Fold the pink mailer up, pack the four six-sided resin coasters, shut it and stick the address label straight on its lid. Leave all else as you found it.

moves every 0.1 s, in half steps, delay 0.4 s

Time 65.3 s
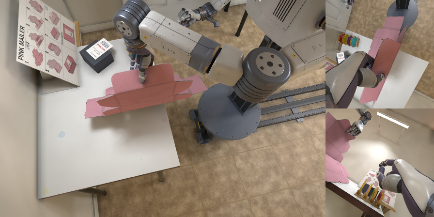C567 R515715454424537446470407479000t532578594i529610621m506540564r490538558l478537555e612665507 L482653341480580444475441424000t518455623i521441626m504448624r489453617l472441609e552605315

L510554459
L509548463
L507542468
L507540470
L506538475
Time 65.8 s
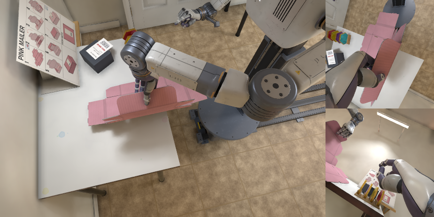C567 R515715454424537446470407479000t532578594i529610621m506540564r490538558l478537555e612665507 L484667328480580444475440424000t518455623i521441626m504448624r489453616l472441609e557612306

L505536477
L505536477
L504534480
L505530484
L503516489e501502497
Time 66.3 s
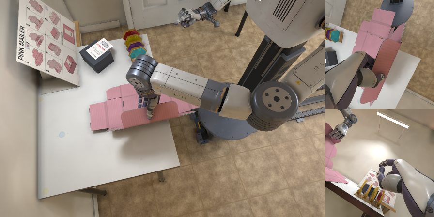C567 R515715454424537447470407479000t532578594i529610621m506540564r490538558l478537555e612665507 L486678320481580444475441424000t518455623i521441626m504448624r489454616l472441609e560618302

Le501496497
hold
hold
hold
L500500500
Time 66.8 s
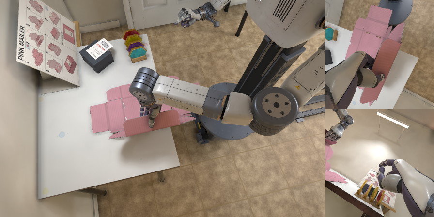C567 R515715454424537447470407479000t532578594i529610621m506540564r490538558l478537555e612665507 L487685315480580444475440424000t518456623i521441626m504448624r489454616l472441609e562622300

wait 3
L499502498t500489496i500506498m500505497r500501499
Lt500499500i500501500m500501500r500501500
L500500500t500502500i500498500m500498500r500498500l500498500
Lt499504500i500496500m500495500r500496500l500495500
L500500500t498512500i500490500m500488501r500491501l499489500
Lt497528500i500481499m500483501r499479504l499484501
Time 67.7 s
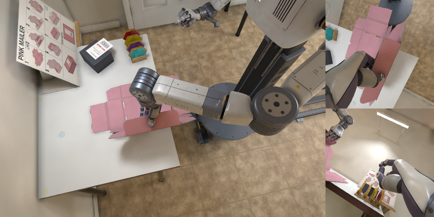C567 R515715454424537447470407479000t532578594i529610621m506540564r490538558l478537555e612665507 L487685316480580444475440424000t518456623i521441626m504448624r489454616l472441609e562621300

Lt498534500i500473499m500472501r499465505l499475500
Lt499530500i500475499m500470500r499470504l499477498
Li500486500m500479500r500482502l502487498
Li500495500r500487500l502495498
Lm500497500l501497499
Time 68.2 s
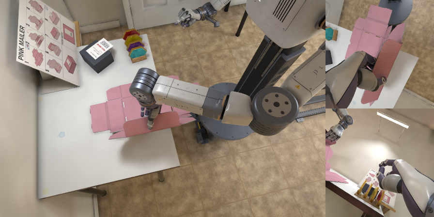C567 R515715454424537447470407479000t532578594i529610621m506540564r490538558l478537555e612665507 L487685316480580444475440424022t517470624i521430626m504436625r489443618l471429609e562622300

Ll500497499
hold
hold
hold
hold
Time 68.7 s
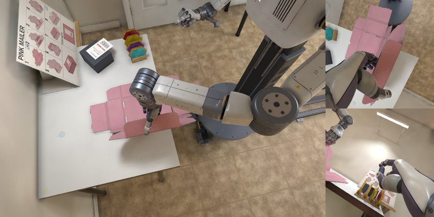C567 R515715454424537447470407479000t532578594i529610621m506540564r490538558l478537555e612665507 L487685315480580444475440424079t516500624i521406626m504407626r488409622l473407608e562622300

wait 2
L498490507
L494472521
L492456534
L490450541
L492456540500496500500
L495470535501488504500
L501488535501474510500
L505502536503456516500e506500492
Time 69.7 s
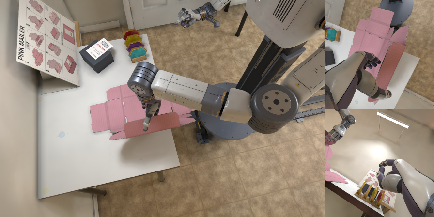C567 R515715454424537447470407479000t532578594i529610621m506540564r490538558l478537555e612665507 L486680319480580444475441424079t516500624i521406626m504406626r488406622l472404607e561619301

L508508537504442520500e512498486
L507510535506436523500
L505510534506432523500
L504506530508432525500
L505508530508434525500
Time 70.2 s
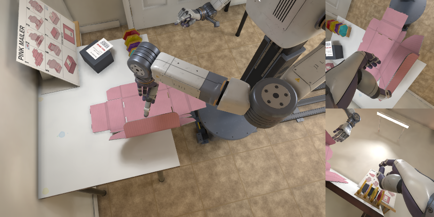C567 R515715454424537447470407479000t532578594i529610621m506540564r490538558l478537555e612665507 L485673328484580442488440421079t516500624i521406626m504406626r488406622l472404607e560617303

L505508528506432523500
L504508526506432523500
L504506526506432523500
L506506525506434523500
L506506525506434523500e491504511
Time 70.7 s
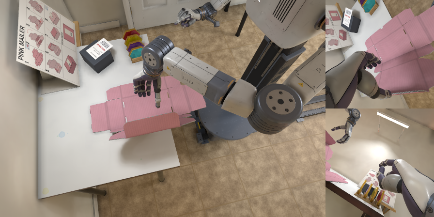C567 R515715454424537447470407479000t532578594i529610621m506540564r490538558l478537555e612665507 L488676337503582443550449430079t516500624i521406626m504406626r488406622l472404607e562618300

L507508527506432523500
L505508530506432523500
L506508532506432523500
L509506533506434523500
L509508535505442522500
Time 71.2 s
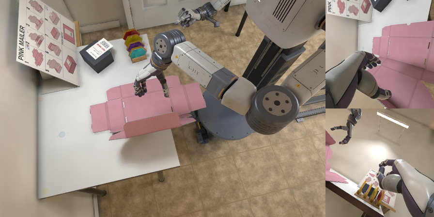C567 R515715454424537447470407479000t532578594i529610621m506540564r490538558l478537555e612665507 L490677344516586452587465465079t516500624i521406626m504406626r488406622l472404607e561620301

L509510533504454518500
L506508523502470512500
L504504511501486504500
L501500502500496500500
hold
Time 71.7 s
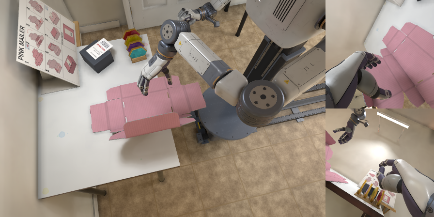C567 R515715454424537447470407479000t532578594i529610621m506540564r490538558l478537555e612665507 L492680353521593470596487525079t516500624i521406626m504406626r488406622l472404607e557626308

hold
hold
Lt516490502i501491498m500496500r500499500
Lt543468496i502476492m500486499r499490499l499498499
Lt555442479i504466484m500465494r498476495l496493497
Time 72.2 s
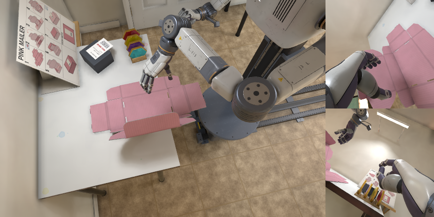C567 R515715454424537447470407479000t532578594i529610621m506540564r490538558l478537555e612665507 L493681356520594474592491538079t516500624i521406626m504406626r488406622l472404607e556628311

Lt537425460i505464476m501449480r496459482l491480487
Lt496425454i503475480m501459478r496464480l489474480
Lt484453468i502487488r497482488l492482484
Lt483478485m500495495r499492492l496492491
Lt492496500i501503503m500508507r500498498l499497496
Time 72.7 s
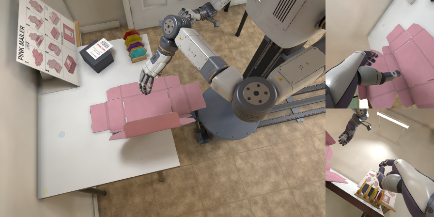C567 R515715454424537447470407479000t532578594i529610621m506540564r490538558l478537555e612665507 L493681356520594474592491538065t569458614i524377614m504379623r486387619l470401605e556628311

Lt496507510i502510509m500551524r501524514l500506505
Lt490515516i502522518m500597503r505580514l506544519
Lt482520516i501526518m501597454r507600473l515579499
Lt479516509m502555438r505570444l516573463
Lt485507502i500511506r502523447l520534454
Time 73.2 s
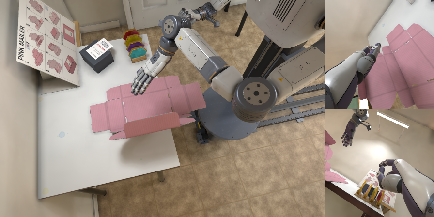C567 R515715454424537447470407479000t532578594i529610621m506540564r490538558l478537555e612665507 L493681356520594474592491538025t557398576i527360600m505355610r483359602l460378586e556628311

Lt494503499l505505469
Lt499503502m500500497r500500493
Li500501500
R500506500 L500506500t500503501
R500518500e500516500 L500518500t500501500e500512500
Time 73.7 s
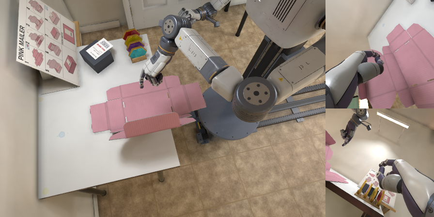C567 R515715454424537447470407479000t532578594i529610621m506540564r490538558l478537555e612665507 L493681356520594474592491538000t534419594i529388620m506460567r490463566l479463566e556628311

R500532500e500532500 L500532500e500528500
R500544500e500542500 L500544500e500542500
R500552500e497546497 L500552500e500548500
R500550500e497546499 L500552500e500546500
R500548500e500546500 L500548500e500546500
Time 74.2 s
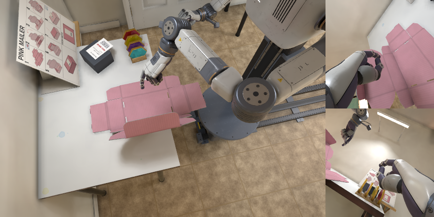C567 R515718454424537447470407479000t532578594i529610621m506540564r490538558l478537555e612666506 L493683356520594473592491538000t533422594i529390621m506460564r490463559l478463555e556629311

R500544500e503544501 L500542500e500544500
R500544500e503544501 L500544500e500546500
R500542500e503542501 L500542500e500544500
R500546500e500544500 L500546500e500546500
R500546500e500544500 L500546500e500546500
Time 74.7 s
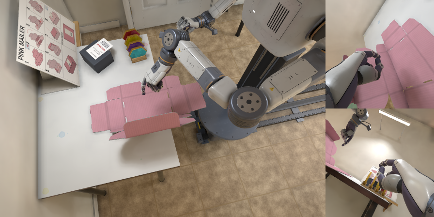C567 R515729454424537446470407479000t532578594i529610621m506540564r490538558l478537555e611678506 L493695356520594474592491538000t533422595i529390621m506460564r490463559l478463555e556640311

R500544500e500544500 L500544500e500544500
R500542500e500542500 L500542500e500542500
R500540500e501540502 L500540500e500540500
R500542500e500542500 L500542500e500542500
R500542500e503542501 L500542500e500542500
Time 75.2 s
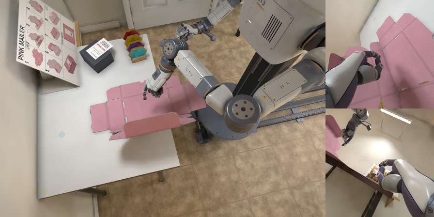C567 R515742454424537447470407479000t532578594i529610621m506540564r490538558l478537555e611690506 L493708356520594474592491538000t533422595i529390621m506460564r490463559l478463555e556652311

R500536500e505540503 L500536500e499540498
R500526500e506530504 L500526500e499532498
hold
hold
R500502500
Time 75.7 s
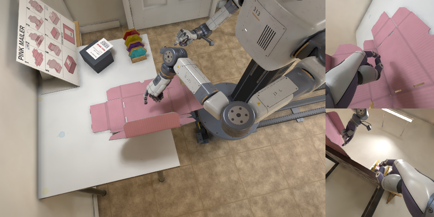C567 R515753454424537447470407479000t532578594i529610621m506540564r490538558l478537555e611701506 L493718356520594474592491538000t533422595i529390621m506460564r490463559l478463555e556663311

hold
hold
hold
R491502471500498500500 L521520501506504513500
R481504441500496500500 L546538504514508529500
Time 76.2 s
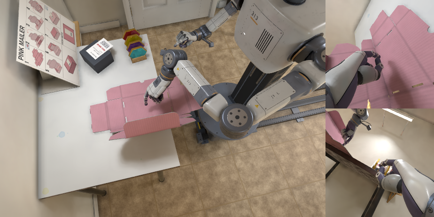C567 R515755454424537447470407479000t532578594i529610621m506540564r490538558l478537555e612704507 L493720356520594474592491538000t533422595i529390621m506460564r490463559l478463555e556667311

R470506409500490500500 L566554502521512544500
R464508390502486499500 L568558503525512551500
R460508383502484499500 L552560504522512543500
R460508383500484500500 L531560505516508529500e557548469
R461506387500486500500 L511558503509504508500e525528492
R462506395500488500500 L503554501504500492500
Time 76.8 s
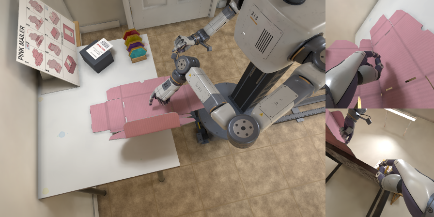C567 R512756444426537444470407478000t532578594i529610621m506540564r490538558l478537555e609709504 L500727357501598481594505533000t533422594i529390621m506460564r490463559l478463555e564673301

R466504410499492498500 L500536500501500491500
R473502431 Li500503501
R476502445 Li501504502
R479502454 L496520495501500489500i501506503
R487502473 Li501508504
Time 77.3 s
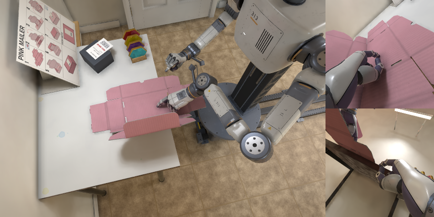C567 R501757414433537435474407474000t532578594i529610621m506540564r490538558l478537555e594723494 L507741358481598494593520529000t533422594i529386619m506460564r490463559l478463555e576684294

R494502489 Li500510505
Li500512505
Li500513506
Li500514506
L499518498i500515506
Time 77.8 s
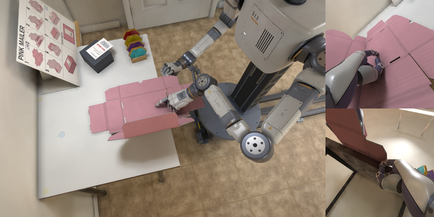C567 R496757401435537434474407474000t532578594i529610621m506540564r490538558l478537555e588729486 L507742358480598494593521529000t533422594i529381617m506460564r490463559l478463555e576685294

hold
R496504499 Li499516506
R494504500 Li499517507
Li499518507
Li499520507
Li498522507
Li498523507
R496490501502498499500
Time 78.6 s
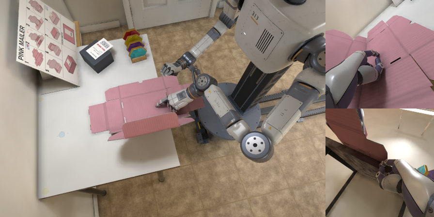C567 R495758400435537434474407474000t532578594i529610621m506540564r490538558l478537555e588729486 L506741358479598494593521529000t533422594i530384618m506460564r490463559l478463555e576685294

R490468503505496496500 Li498523507
R487446504511492490500 Li498524507
R489432504522488482500 Li498525507
R491424497532484477500
R496422487541480470500i500505498
R495426472546476468500i500506498 Li498525506
